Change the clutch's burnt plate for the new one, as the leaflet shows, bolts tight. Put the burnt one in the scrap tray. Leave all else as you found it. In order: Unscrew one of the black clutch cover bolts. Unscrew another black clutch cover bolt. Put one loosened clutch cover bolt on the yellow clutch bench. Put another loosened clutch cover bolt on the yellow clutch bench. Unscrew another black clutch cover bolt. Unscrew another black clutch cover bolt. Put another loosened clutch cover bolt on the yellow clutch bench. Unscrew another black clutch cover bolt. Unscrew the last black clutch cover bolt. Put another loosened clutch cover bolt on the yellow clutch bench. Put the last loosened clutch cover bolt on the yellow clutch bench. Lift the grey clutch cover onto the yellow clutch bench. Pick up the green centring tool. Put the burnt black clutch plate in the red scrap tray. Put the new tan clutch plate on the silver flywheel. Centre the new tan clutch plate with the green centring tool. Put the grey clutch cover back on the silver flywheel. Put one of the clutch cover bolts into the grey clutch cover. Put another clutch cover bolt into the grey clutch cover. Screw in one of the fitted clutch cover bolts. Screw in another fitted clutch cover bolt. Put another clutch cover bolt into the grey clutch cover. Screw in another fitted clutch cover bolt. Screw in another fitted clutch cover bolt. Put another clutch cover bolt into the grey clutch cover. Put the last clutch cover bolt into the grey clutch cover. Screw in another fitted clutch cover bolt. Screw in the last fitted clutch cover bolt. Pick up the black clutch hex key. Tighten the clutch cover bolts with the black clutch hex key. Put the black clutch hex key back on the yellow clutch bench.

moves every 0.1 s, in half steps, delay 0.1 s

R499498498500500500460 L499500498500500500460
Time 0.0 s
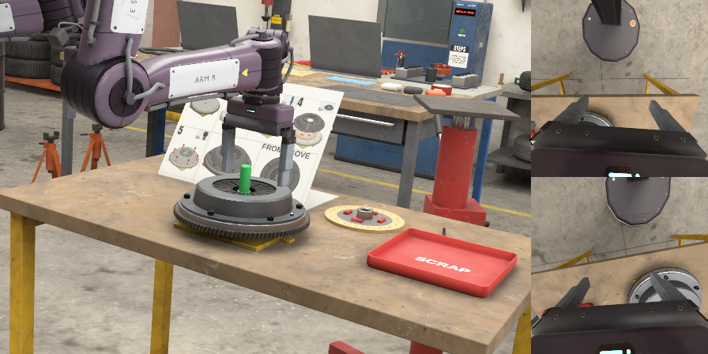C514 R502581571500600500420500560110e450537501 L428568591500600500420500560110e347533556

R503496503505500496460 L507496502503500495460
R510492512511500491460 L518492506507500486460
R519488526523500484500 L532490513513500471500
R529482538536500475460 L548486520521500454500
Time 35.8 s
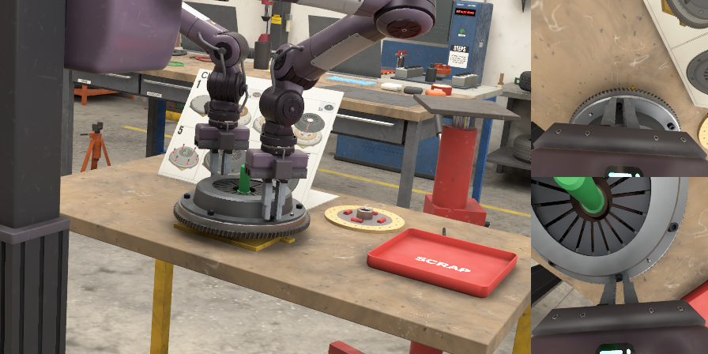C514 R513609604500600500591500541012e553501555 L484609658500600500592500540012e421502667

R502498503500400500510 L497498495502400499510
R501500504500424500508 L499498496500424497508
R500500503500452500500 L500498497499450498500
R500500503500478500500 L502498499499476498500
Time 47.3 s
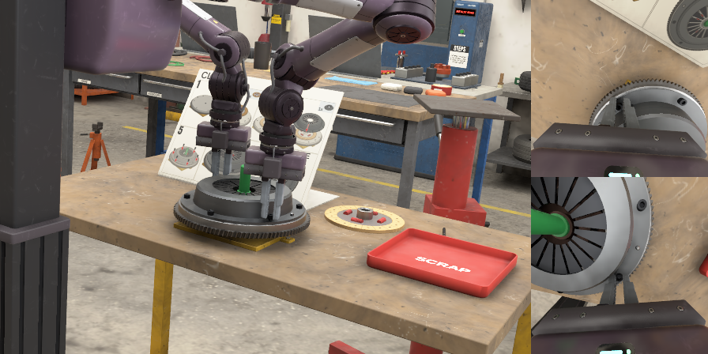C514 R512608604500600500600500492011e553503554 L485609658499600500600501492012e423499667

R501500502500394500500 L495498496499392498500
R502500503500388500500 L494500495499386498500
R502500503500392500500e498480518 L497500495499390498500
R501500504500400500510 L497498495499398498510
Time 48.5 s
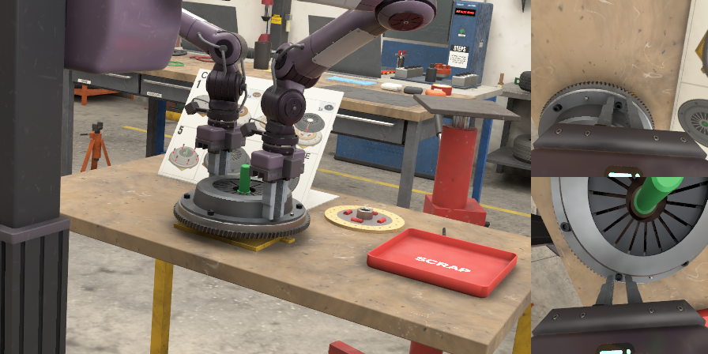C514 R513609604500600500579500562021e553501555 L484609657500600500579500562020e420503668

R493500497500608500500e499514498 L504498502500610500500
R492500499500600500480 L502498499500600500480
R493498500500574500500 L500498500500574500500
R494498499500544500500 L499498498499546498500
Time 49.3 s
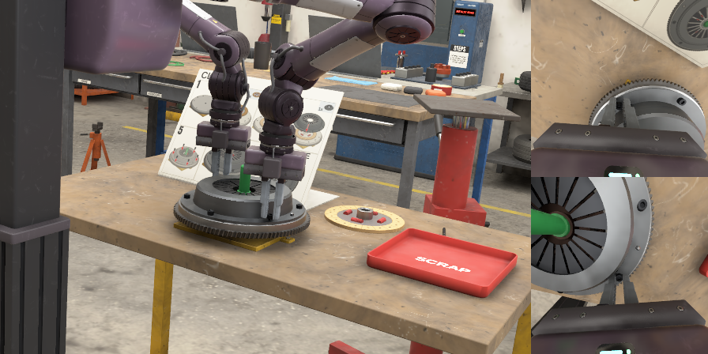C514 R512609604500600500599500486012e553504554 L485608658500600500599500486012e423498666

R503498500500394500500 L493500497500394500500
R501498502500388500500 L493500497499388498500
R502500503500392500500 L495500496499390498500
R502498503500402500500e495484518 L497500495500400500500
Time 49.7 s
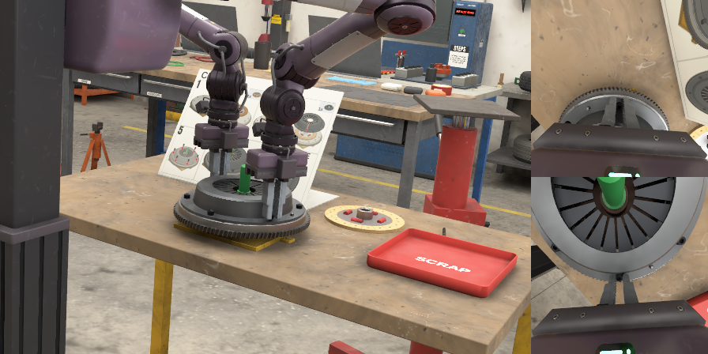C514 R513608604500600500580500559012e553500556 L484608658500600500581500559011e419504668

R500494503502426499500 L498496497500424500500
R500492503502452499500 L499492498502452499500
R498492501500476500500 L499492498502476499500
hold
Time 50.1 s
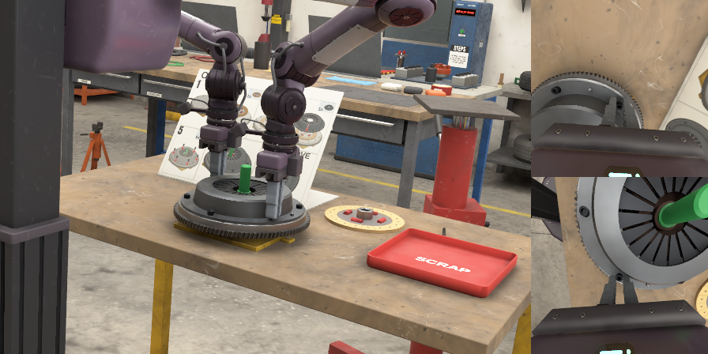C514 R514608605500600500535499594012e553497557 L483608657500600500535500594011e417509668

L499498498500498500500
hold
hold
R499484498 L498484501
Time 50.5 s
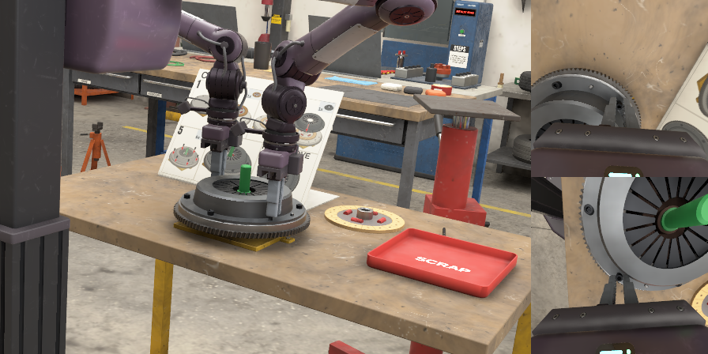C514 R514607605500600500532500595012e553497557 L484607657499600500531500595011e417509668

R499466498 L497468500e499478506
R495442493500506500500 L494446499
R493428483500518500500 L485432493e485454513
R486442463499536498500 L455440478e469440519
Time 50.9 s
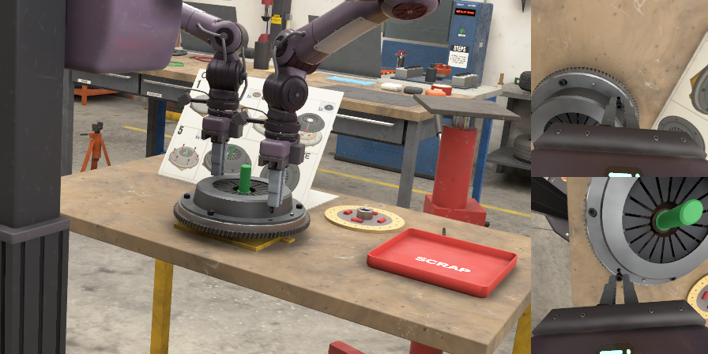C514 R513598604500600500536500593012e554492552 L483599657500600501531499595011e415502670

R480470441499554498500e504494458 L421462461500498500500e450450523
R479492432500562500500e505502455 L402482454498496501500e436476521
R479510436500564500500 L401500453498496501500e434498517
R484534453500564500500 L415532460e446520511
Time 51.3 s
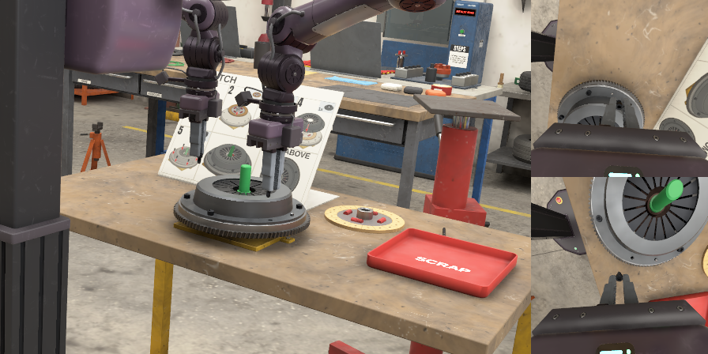C514 R510593591500600500570500571012e555492542 L466592649500600501530499596011e401495675

R490556473500564500500 L435560470500498500500e465530505
R496572488500562500500 L464584484e486550498
R500578497500554500500 L489596495500498500500e501564492
R500574500500532500500 L497584500
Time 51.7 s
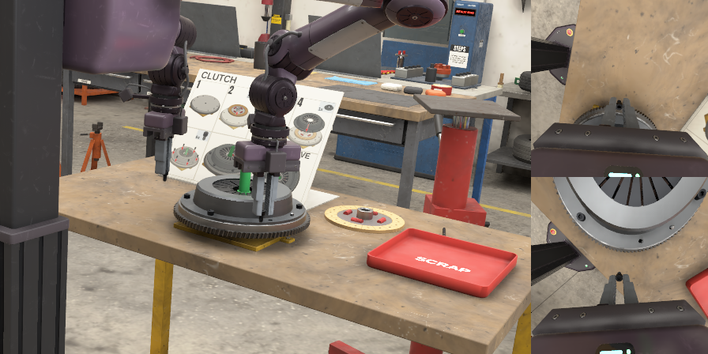C514 R508604586500600500594500535012e555498542 L455604643500600501528499596011e397502676

R497566500501512502500 L499562498
R496546498e494534499 L499538498
R498526497502500499500e495526496 L496522498
R499510498e497512500 L497508500
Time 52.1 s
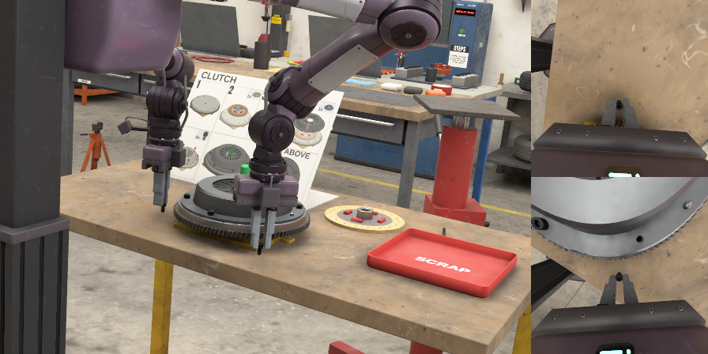C514 R508618586500600500598500521012e554506545 L455619644500600501528500596011e399511674

hold
hold
hold
R498500501500500500510 L497502500498500501510
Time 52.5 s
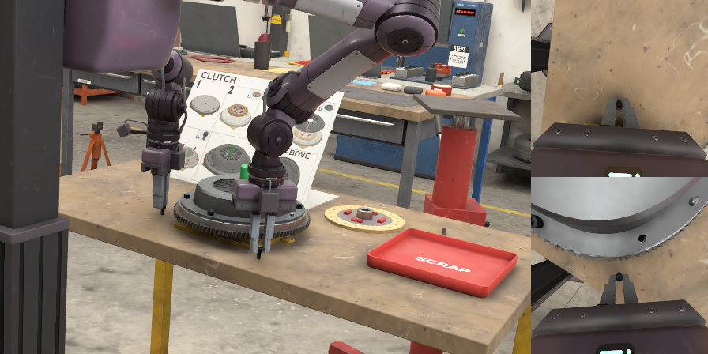C514 R508620586500600500598500521012e554507544 L455619643500600501528499596011e399512673

R497500500500500500508 L497502500500498500509
hold
L497502500500500500500
hold
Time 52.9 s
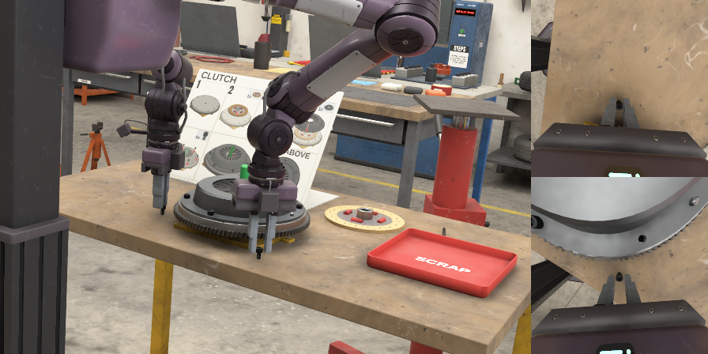C514 R508620586500600500598500520020e554507545 L455620643500600501527499596020e399512673

hold
R499492498 L499488498
R499478498 L499468498
R497460500500504500500 L499454498500514500500
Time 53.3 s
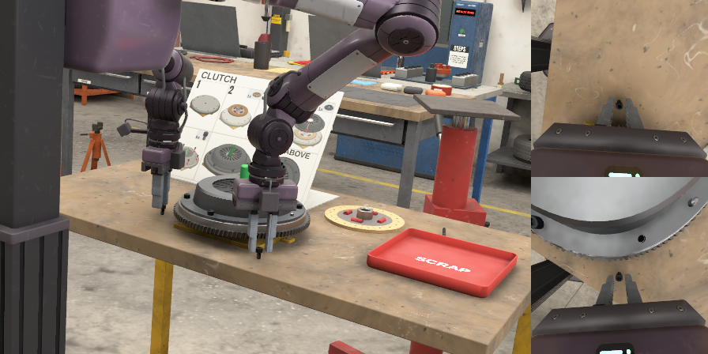C514 R508618586500600500598500520020e554507544 L455617643500600500527500596020e398510674

R497442500500514500500 L497450500500538500500
R499434498500528500500 L497454500500558500500
R500434500500544500500 L497462500500572500500e511456505
R502440506500552500500 L499468498500578500500e514458502
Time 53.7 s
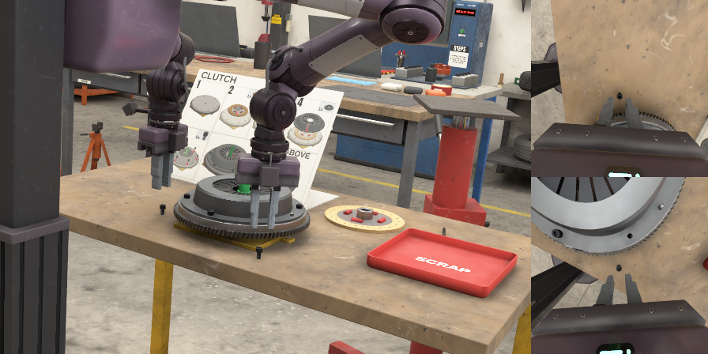C514 R508604586500600500600500499020e555502539 L455607644500600500564500577020e398502675

R506448515499556498500 L499472498500580500500
R510460527499558498500e502482520 L499474498500580500500
R512476538500558500500 L499474498500580500500
R517488542500558500500 L502476496500580500500
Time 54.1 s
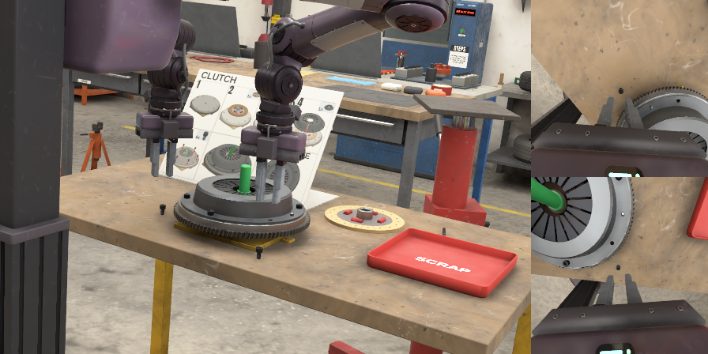C514 R511596592500600500590500457020e555498540 L455601643500600500597500526020e400494676

R518496543500558500500 L504478492500580500500
R518498543500558500500 L509480491501582502500
R518498543500560500500 L510482490501582502500e529466492
R518498543500560500500 L512486489500580500500
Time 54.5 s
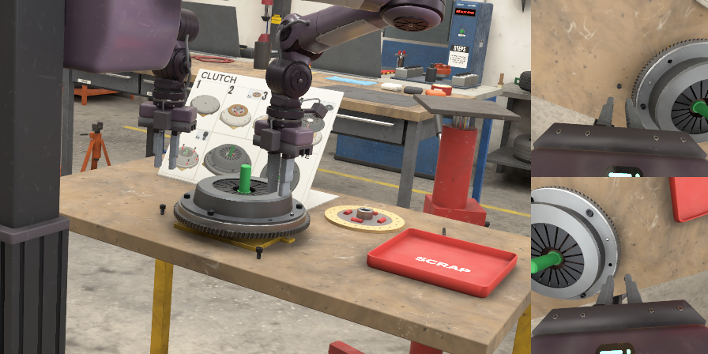C514 R516595602500600500562500421020e555499546 L457597642500600501593501464020e404488674

R518498543502560499500 L514488485500580500500
R518498543502558499500e494500533 L514492485500580500500
R518498543500558500500 L517496486500580500500
R518498546500558500500 L517498486500580500500
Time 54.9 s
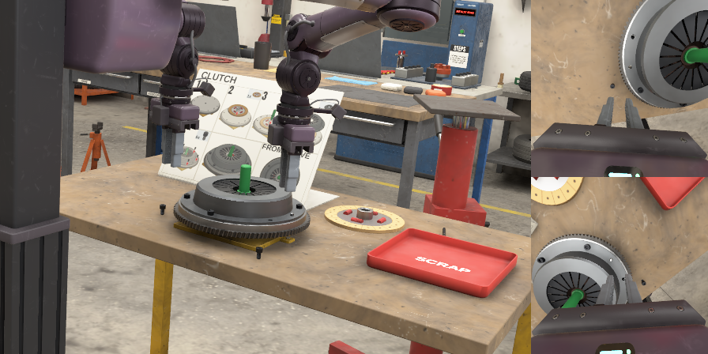C514 R520595612500600500520500402020e554499552 L461595639500600501554501416020e411483672

R520498545500558500500 L517500483500580500500e533480484
R521500547500558500500 L520502483500580500500e536480482
R521500551502556499500 L519504482500580500500e536488482
R519508548502550499500 L517510483500578500500e537488479
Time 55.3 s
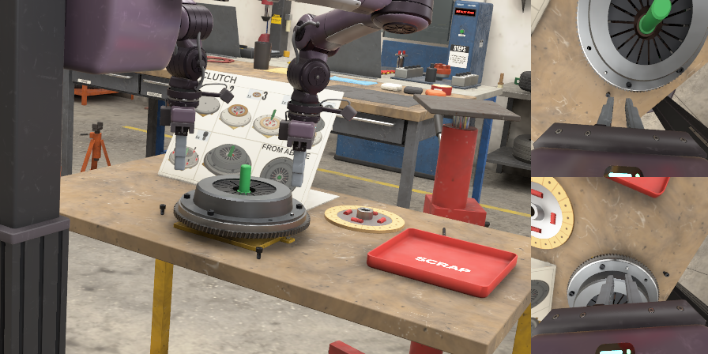C514 R526595623500600500476500403020e553501559 L466596635500600501495501400020e419479668

R515518538500542500500 L514516485500572500500
R510520527500530500500 L510518490500554500500
R505518514502514499500 L505516494499532498500
R500514503500504497500 L499512496499514498500
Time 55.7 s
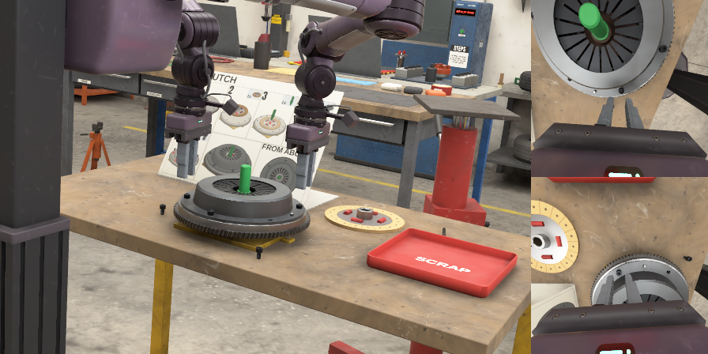C514 R529599629500600500454500411020e551503564 L468599633500600501457501410020e424478664

L497504500500504500500
R496500498500500500500
hold
hold
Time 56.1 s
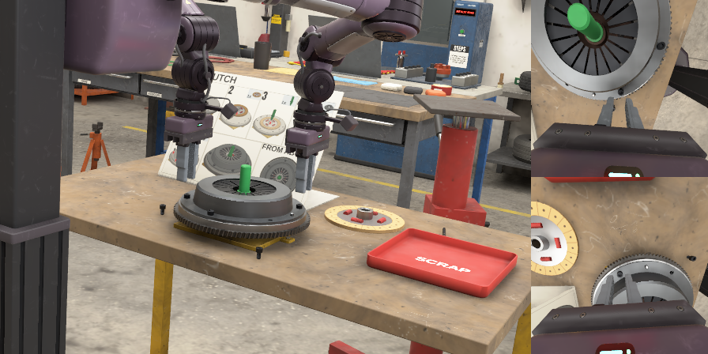C514 R529601629500600500454500411020e551504564 L468601633500600500453500412020e425479664

R497506500500510500500 L499510498500508500500
R497518500500520500500 L499520498500520500500
R498528497500532500500 L497528500499532498500
R498530497500540500480e495516506 L497532500499538498480e503532505
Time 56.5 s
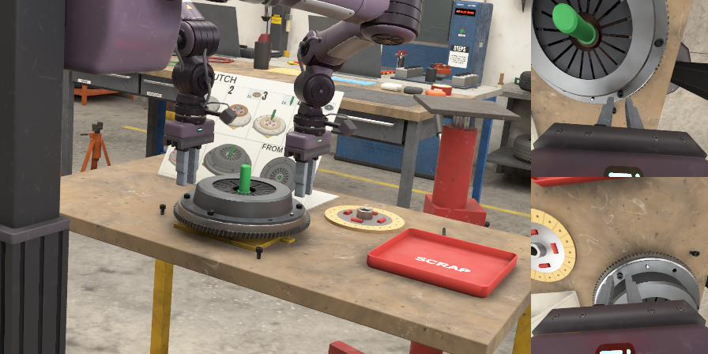C514 R529604629500600500444500417020e550506565 L469604633500600500444500417020e426480663

R498526497500532500500 L499526498500530500500e495538511
R496518498502514499500 L497520500500516500500e494530509
R498510497502490499500 L496510498500492500500e484536512
R500508500500466500500e499504508 L493510497500466500500e472552520
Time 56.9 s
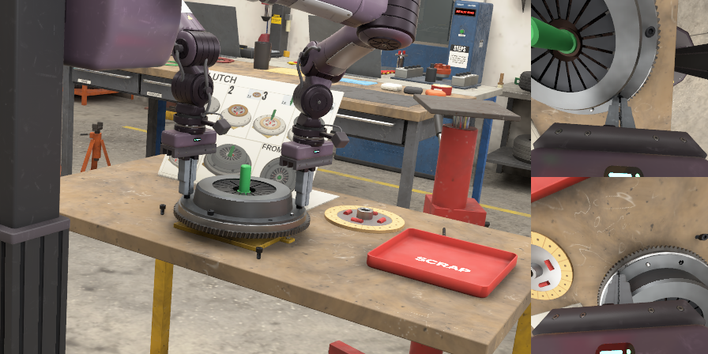C514 R528608628500600500431500428000e550508565 L469608632500600500430500429000e426486665

R500506503500508500500e496504508 L504500502500500500505
hold
L500500500
hold
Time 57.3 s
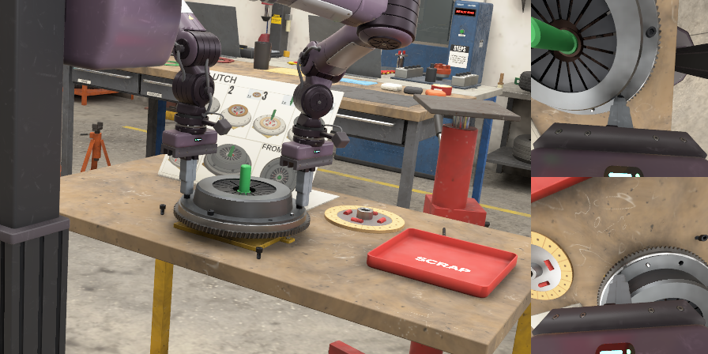C514 R529608629500600500430500429000e549508565 L469608633500600500430500429000e427486664

hold
R497494500500500500520 L496494498500500500520e492504506
R497488500 L496488498e485504510
R497484500500502500500 L494486499e485502510
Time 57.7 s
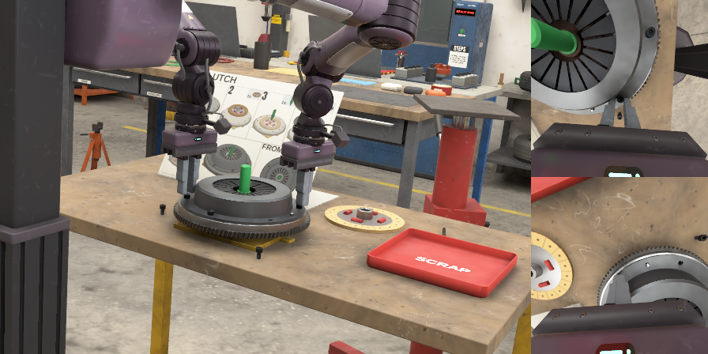C514 R529608629500600500430500429000e550508565 L469607632500600500429499429020e426486665

R496486498500504500500 L494486499502502499500e487502506
R496492498
L496496498
hold
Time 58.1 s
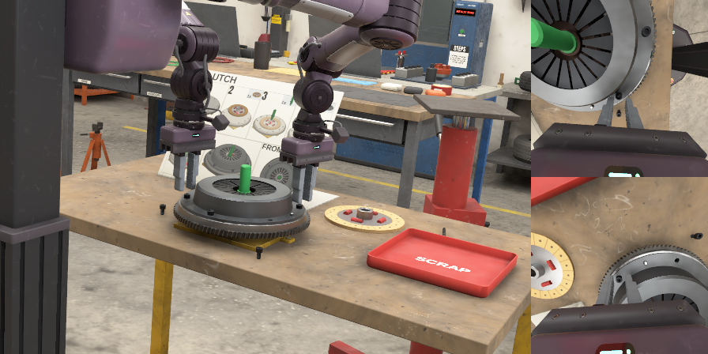C514 R528605629500600500429500430020e550508564 L468605632500600500429500430020e424487666

hold
R497498500
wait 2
R499506498 L499506498
R499514498 L499514498
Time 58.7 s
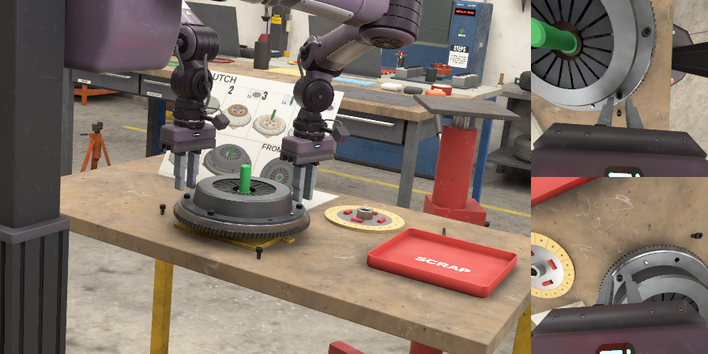C514 R529606629500600500429500430020e550508564 L468606632500600500429500430020e424487666

R497516500 L498518501
R497514500502500499480 L497516500499502498480e495524503
R498508497 Le493518505
L497500500500500500500
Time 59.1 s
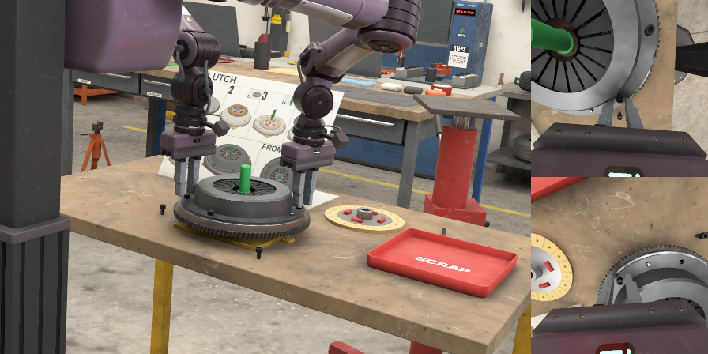C514 R529609628500600501429500430020e550509564 L468609632500600500428500430020e423491667

hold
hold
hold
R497498500499498498500 L497500500500496500500
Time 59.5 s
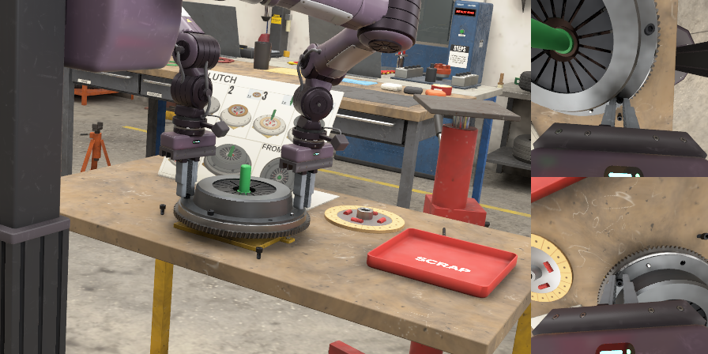C514 R529609628500600501429501430012e550509564 L469609633500600500428500430011e424491666

R497498500499484498500 L496500498500482500500
R498498501500464500500 L496500498500464500500
R500498503500436500500 L497500495500436500500
R500498503500410500500 L497500495500410500500
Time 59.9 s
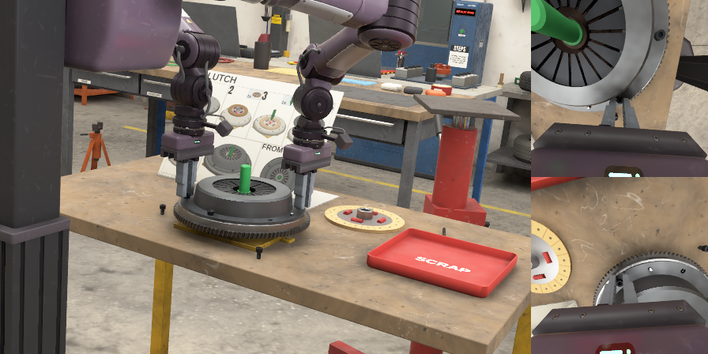C514 R529609629500600501451501413012e550508565 L468609632500600500452500412011e422494668

R498498504499394498500 L497500492500396500500
R498498504499388498500e496476522 L497500492499390498500
R495498503500392500500 L498500494499392498500
R495498503500402500510 L500500493500400500510
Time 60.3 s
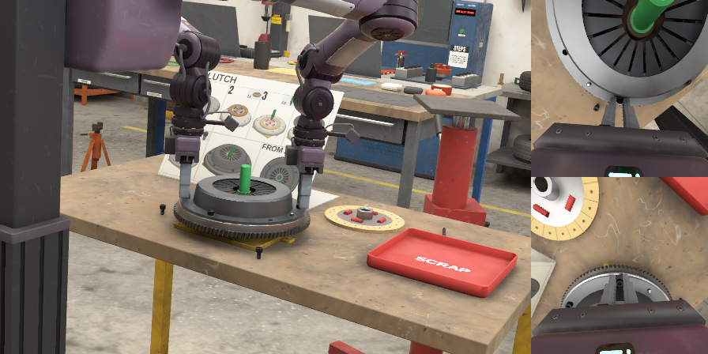C514 R529609630500600500522500402012e549504568 L468609631501600500521500402011e418500669

R496498501500426500509 L499500496500424500509
R496498498500454500500 L499500496500454500500e496510501
R498498497500492500500 L499500498500494500500
R499498498500530500500 L497500500500530500500
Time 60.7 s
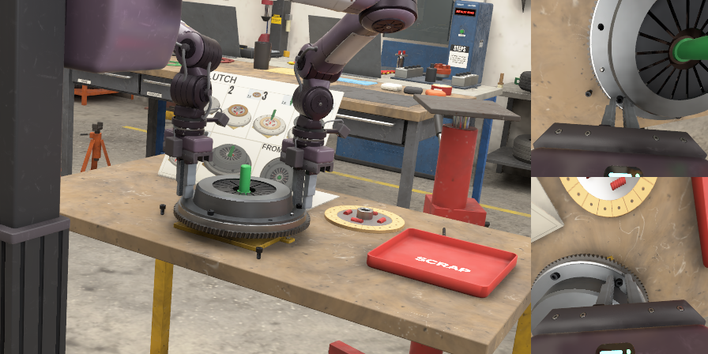C514 R529609630500600500564500423021e549501570 L468609630500600500564500423017e416506669

R500498497500564500500 L497500502500564500500
R499498496500590500500e501514492 L495498503499590498500
R498498494500606500500 L496498505500606500500
R497498492500612500500 L499498506500612500500e524458493
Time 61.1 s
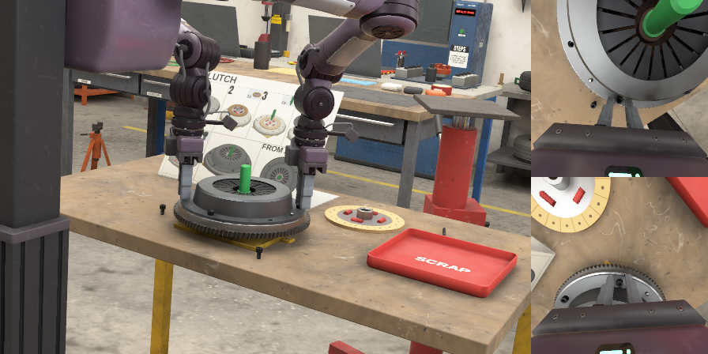C514 R529609630500600500504500400021e550505567 L468609631500600500504500400020e418500669

R498498494500608500500e498522494 L498498504500608500500
R498498494500600500480 L498498504500600500480
R495498496500576500500 L500498503500574500500
R495500496500544500500 L498500501500544500500
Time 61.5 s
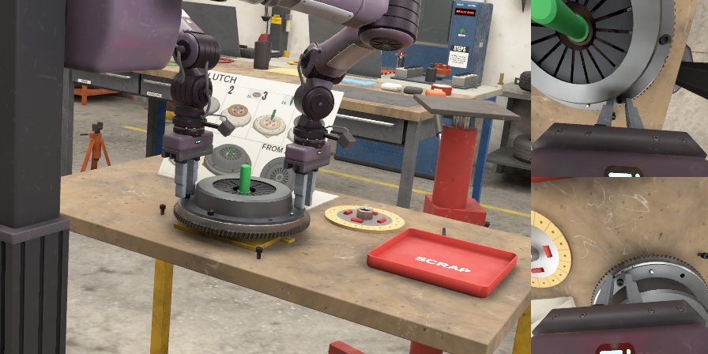C514 R529609628500600500436500423021e550509564 L469609632500600500436500423020e423492667

R497498500500506500500 L497498500499508498500
R498498501499472498500 L496500498499472498500
R500498503499436498500 L495500496500436500500
R498498504500410500500e497482520 L494500495500408500500
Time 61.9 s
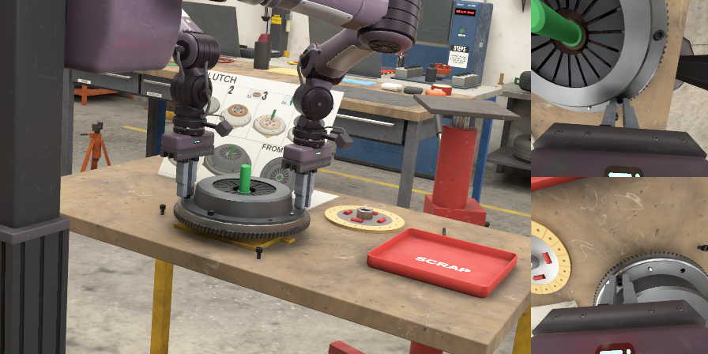C514 R529609629500600500444500417011e550509565 L469609632500600500444500417010e422492667

R498498504500394500500 L495500493500392500500
R496498505500388500500 L497500492498388501500
R495498503500392500500e495478523 L498500494498392501500
R495498503500400500510 L498500494500400500510
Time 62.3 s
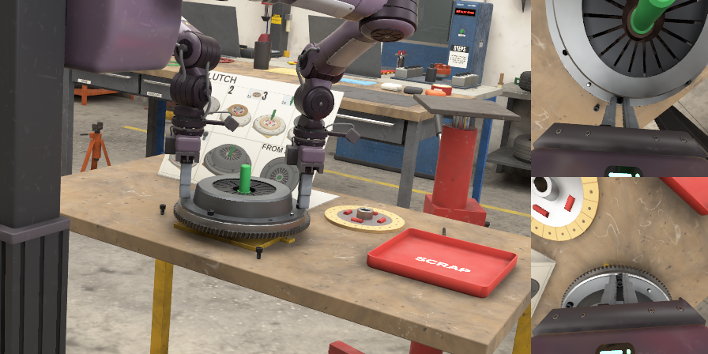C514 R529609630500600500531500405011e549503569 L468609631500600500531500405010e417502669

R496498501500424500500 L499500496500424500500
R494498499500452500500 L498500497500452500500
R496498498502476499500 L498500497500476500500
hold
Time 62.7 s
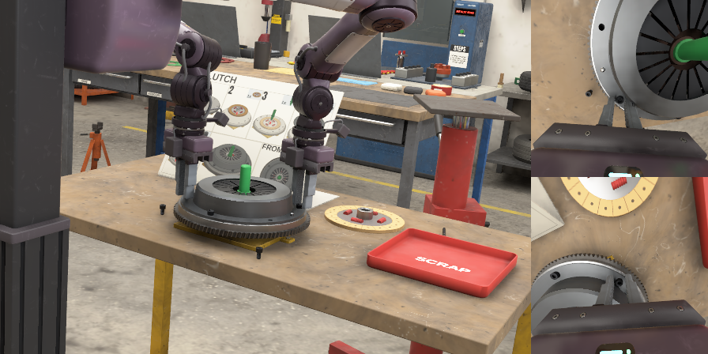C514 R529609630500600500566500425021e549501570 L468609631500600500566500425020e416506669

hold
hold
hold
hold
R499498498500518500500 L497498500500516500500
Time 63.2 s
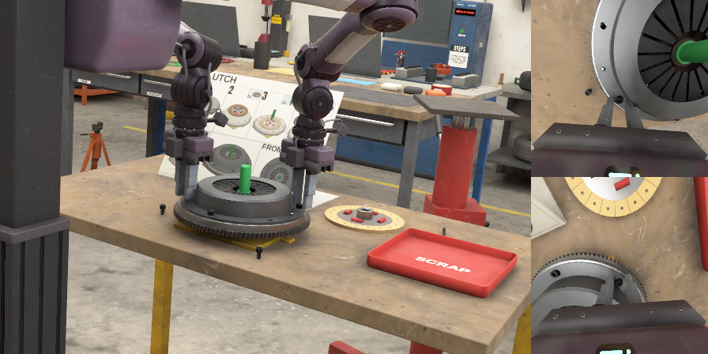C514 R529609631500600501567500425021e549501570 L469609630500600500567500425020e416506669

R499498498500538500500 L496498501500538500500
R499498496500564500500 L497498502500566500500e510474500
R500498493500590500500 L495500503500590500500
R500500493500606500500 L496498505499604498500
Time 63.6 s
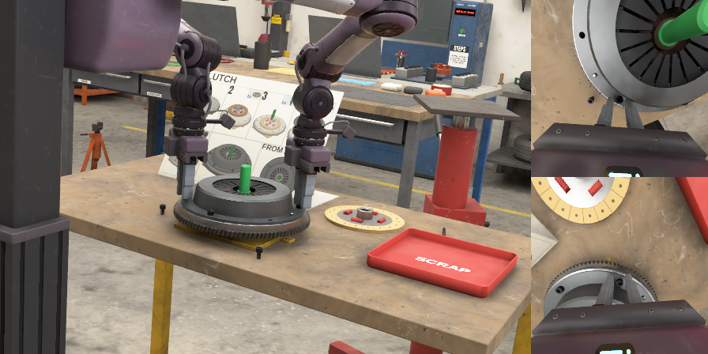C514 R529609630500600501534500406021e549503569 L468609631500600500534500406020e417503669

R498500494500612500500e500516493 L498498504499612498500
R497498495500608500500 L499498506500610500500
R494498495500598500480 L498498504500600500480
R497498495500576500500 L500498503500574500500
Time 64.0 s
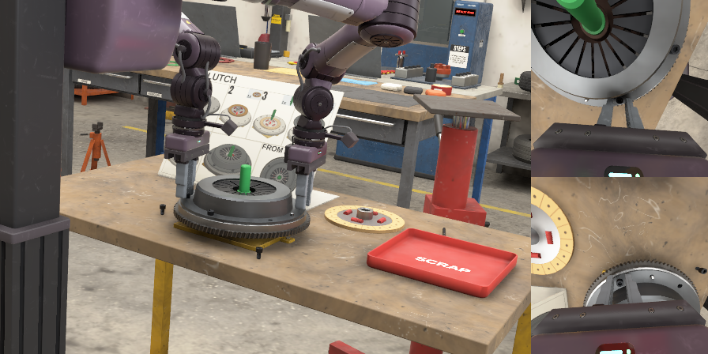C514 R529609629500600501454501411021e550507566 L468609632500600500454500411020e421496668

R496498498500546500500 L500500500500544500500e513480494
R497498500500506500500 L497500500500506500500
R498498501500472500500 L496498498499472498500
R500498503500436500500 L495498496499436498500
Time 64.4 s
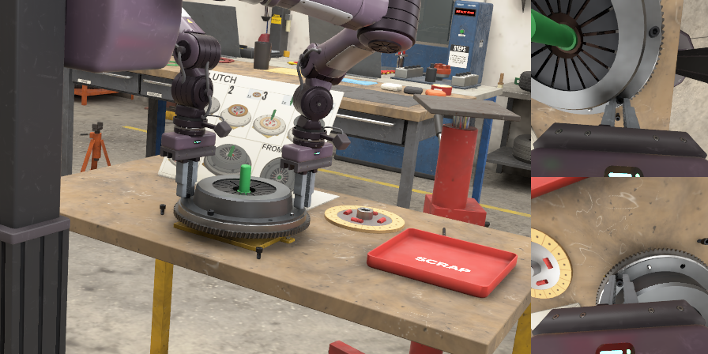C514 R529609629500600500438500421012e550509565 L469609632500600499439500421012e422492667

R500498503500408500500 L497498495500410500500
R498498504499394498500e496480522 L495498493500396500500
R498498504499390498500 L497498492500388500500
R495498503500392500500 L498498494500392500500
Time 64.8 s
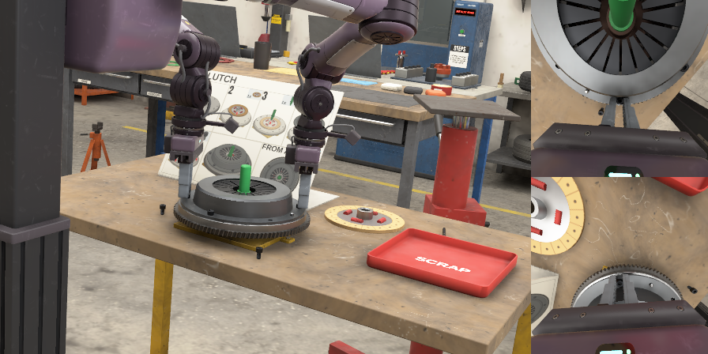C514 R529609630500600500511500401012e549504568 L468609631500600500511500401012e418501669

R495498503500400500510e495480518 L498498494500400500510
R496498501500424500508 L499498496500424500508
R496498498500456500500 L498498497500456500500
R497498500500494500500 L496498498500494500500e502498499
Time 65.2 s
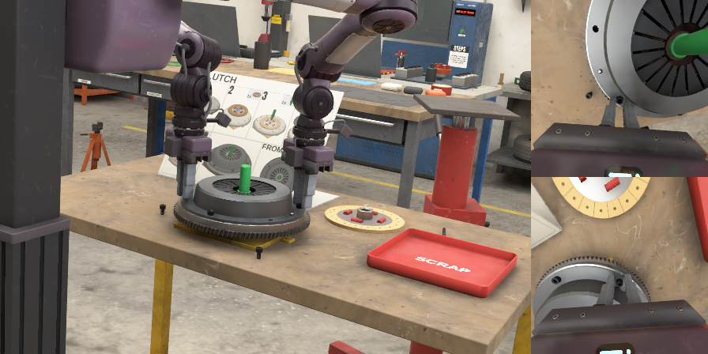C514 R529609630500600500563500423022e549501570 L469609631500600500564500423012e415506669

R499498498500528500500 L497498500500528500500e507484500
R499498496500564500500 L497498502500564500500
R500498493500590500500 L495500503500592500500
R498498494500606500500e500518493 L498500504500606500500
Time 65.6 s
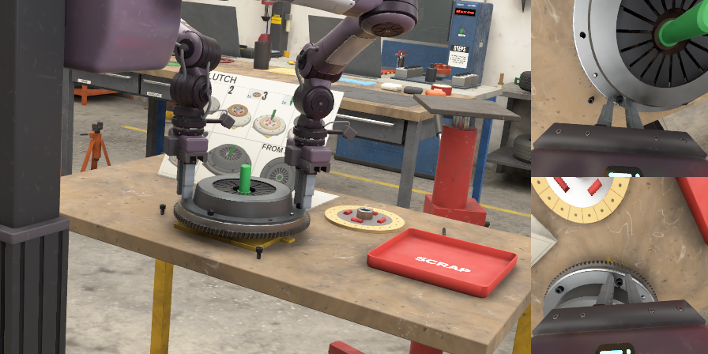C514 R529609630500600500534500406020e549503569 L468609631500600500534500406020e417503669

R498500494500612500500 L498498504500610500500
R497498495500608500500 L499498506500608500500
R495498493500600500480 L498498504499600498480
R495498496499576498500 L500498503499576498500
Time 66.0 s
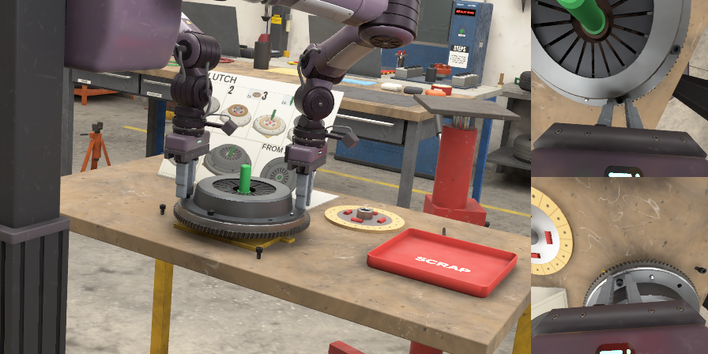C514 R529609629500600501446500416020e550508565 L468609632500600500446500416020e421494668

R496498498499546498500 L498498501500546500500e514484492
R497498500500506500500 L497500500500506500500
R497500500500470500500 L496500498500470500500
R500500503500436500500 L495498496500436500500
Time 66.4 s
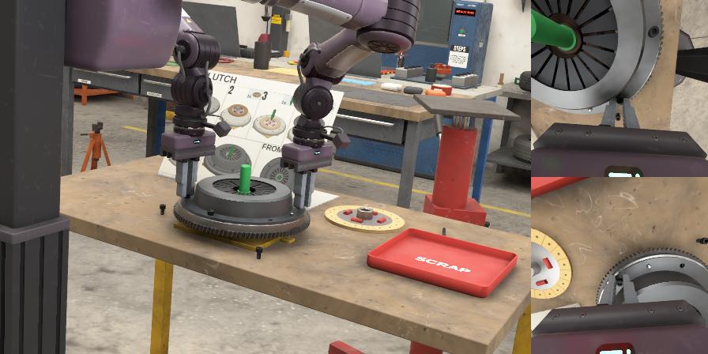C514 R529609629500600500435500424012e549509565 L469609632500600500435500424012e423492667

R500500503500410500500e500478514 L495498493500410500500
R498500504502394499500 L495498493500394500500e483532507
R498500504500386497500 L497500492500388500500
R497500502502390499500 L498500494500392500500
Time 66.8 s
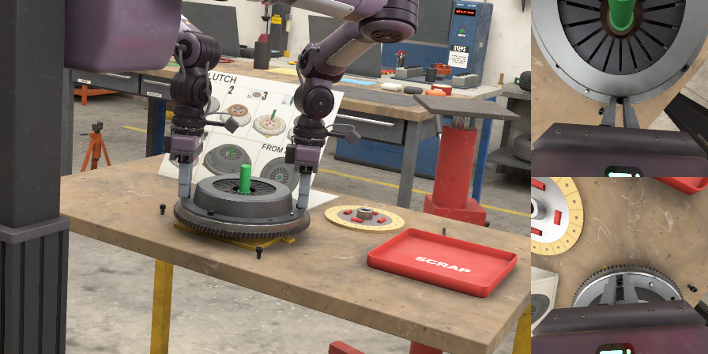C514 R529609630500600500511500401012e549504568 L468609631500600500512500401012e418500669

R497500502500402500510 L498500494500402500510
R496500501500426500508 L499500496500424500508
R497500500500454500500 L498500497500454500500
R497498500500492500500 L497500500500494500500
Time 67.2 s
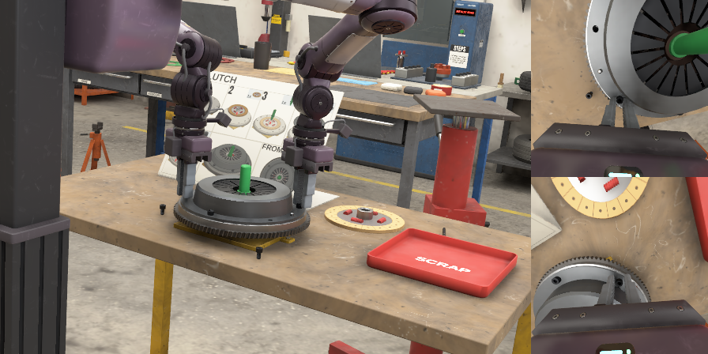C514 R529609630500600500561500421022e549502570 L468609631500600500562500421012e416505669

R499496498502530499500 L497500500499530498500
R499498496502564499500 L498500501499564498500
R499498496500590500500e501514494 L495498503500590500500e515468497
R498498494500606500500 L498498504500606500500
